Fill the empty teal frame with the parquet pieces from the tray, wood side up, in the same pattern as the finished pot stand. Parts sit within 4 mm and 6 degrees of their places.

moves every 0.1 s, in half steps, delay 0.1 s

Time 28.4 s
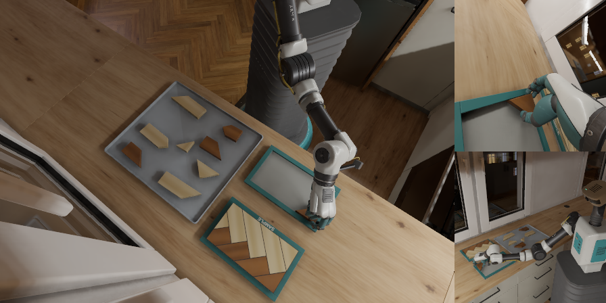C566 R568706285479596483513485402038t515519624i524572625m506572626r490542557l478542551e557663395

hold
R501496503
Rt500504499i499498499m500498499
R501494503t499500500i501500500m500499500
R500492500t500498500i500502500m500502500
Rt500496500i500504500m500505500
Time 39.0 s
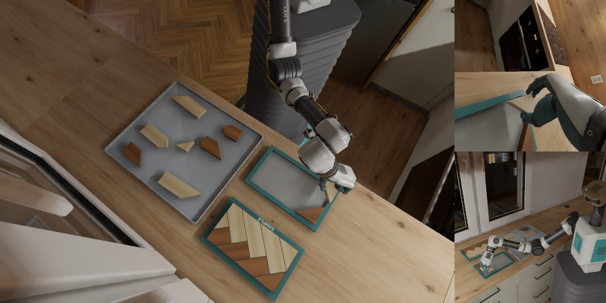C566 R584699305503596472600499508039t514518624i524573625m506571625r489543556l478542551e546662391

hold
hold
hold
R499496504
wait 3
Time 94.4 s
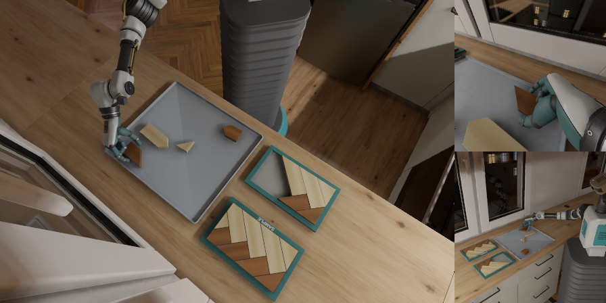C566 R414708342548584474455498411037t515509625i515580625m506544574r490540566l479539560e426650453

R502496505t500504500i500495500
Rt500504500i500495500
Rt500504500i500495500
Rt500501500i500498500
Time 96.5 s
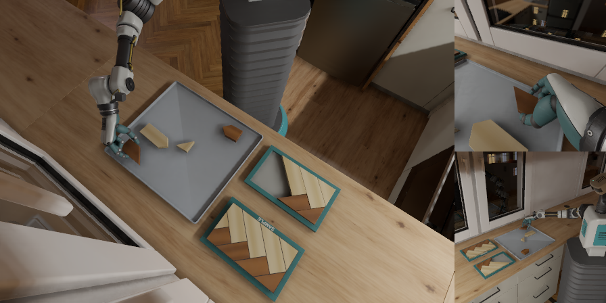C566 R414702342547584473453498412031t515513624i515574626m506545563r490542556l478541551e423646455

R537462503500534500500
R542476501498540499500
R543490499498542499500
R543494499498544499500
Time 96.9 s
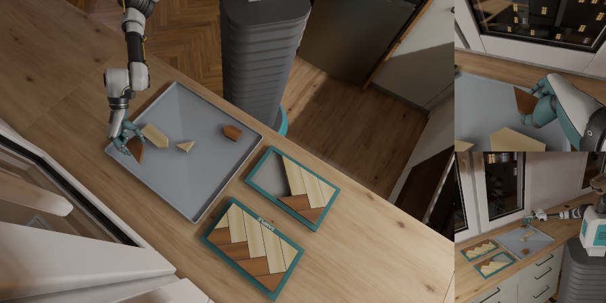C566 R421697341540584464434499425031t515513624i515574626m506545563r490543556l478542551e422647460

R540496500498542499500
R542496501498544499500
R543494499500542500500
R544496497500542500500
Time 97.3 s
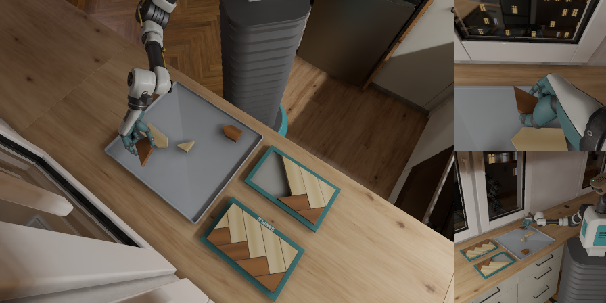C566 R428696340528584453415499448031t515513624i515574626m506545563r490543556l478542551e433660459

R544496497499542502500
R544498497499544502500
R544498497500544500500
R544498497500542500500
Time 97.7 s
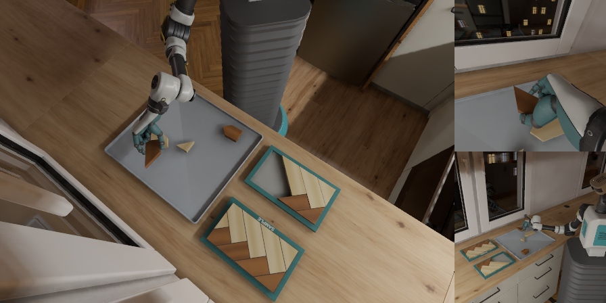C566 R437696338510584446402499479031t515513624i515574626m506545563r490543556l478542551e457675450

R542498496500542500500
R542496496500542500500
R543496494500542500500
R544498495500542500500
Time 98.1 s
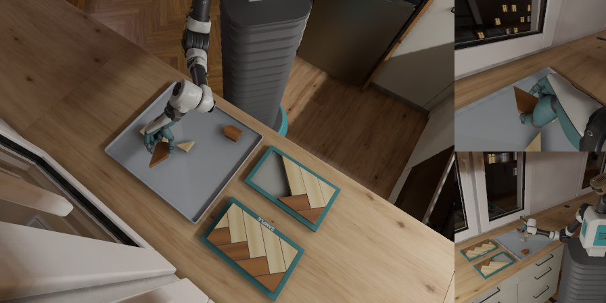C566 R444696337497584445400499504031t515513624i515574626m506545563r490543556l478542551e471678443

R544498495499542502500
R544496495499542502500t500509499i502490498
R544496495500542500500
R543496494500542500500
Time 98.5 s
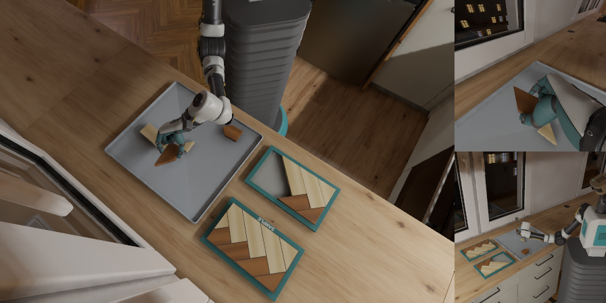C566 R452696335481584449405498532031t514513624i515574625m506545563r490543556l478542551e486676433

R538498495500538500500
R534496495500534500500
R526496499500526500500
R519496501500518500500
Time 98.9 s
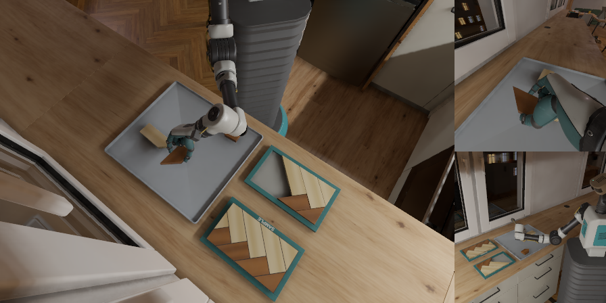C566 R458696334469584455417498555031t514513624i516574625m506545563r490543556l478542551e496670423

R512496502500510500500
R506496502
hold
hold
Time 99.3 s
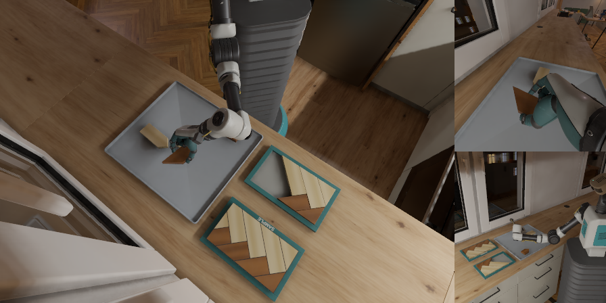C566 R460696334466584457420498560031t514513624i516574625m506545563r490543556l478542551e498667419

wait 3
R499498504
R499500502t502509500i500492499
hold
hold
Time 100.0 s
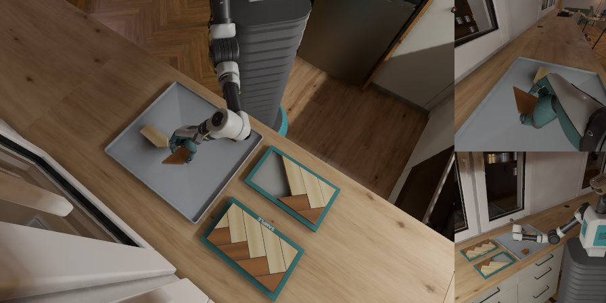C566 R460697334466584457420498560031t515513624i515574625m506545563r490543556l478542551e498667419

hold
B500501500
B502505498
B505511495
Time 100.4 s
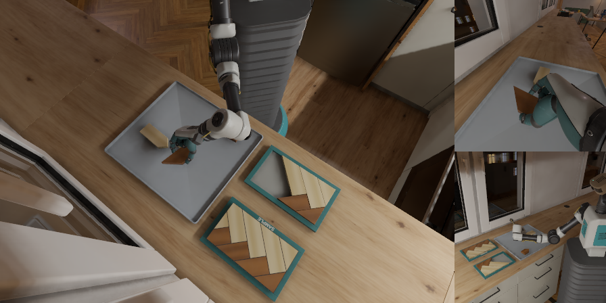C566 R460697334466584457420498560031t515513625i515574626m506545563r490543556l478542551e499667419

B509517492
B512524490
B515531488
B518537485
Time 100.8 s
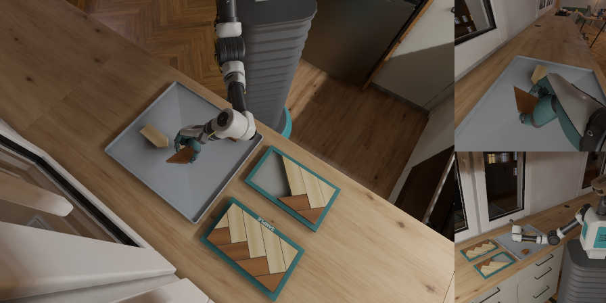C566 R465697334465584458422498562031t515513625i515574626m506545563r490543556l478542551e505666417

B521542482
B524547480
B526551479
R501496503 B528555477
